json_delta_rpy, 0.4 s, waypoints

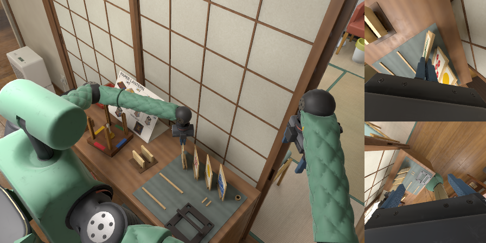R 619 -481 680, 0 0 -100, -67 -75 0, 110. L 718 64 199, 3 -2 -100, 73 -69 3, 4. Camera -52 -600 1392, 53 46 -71, 69 -73 4

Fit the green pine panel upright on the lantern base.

{"right": {"position": {"x": -1.0, "y": 0.3, "z": 0.5}}, "left": {"position": {"x": -49.2, "y": 21.4, "z": 51.7}, "rotation": {"roll": 0.6, "pitch": 0.6, "yaw": -16.4}, "grip": 0.00}}
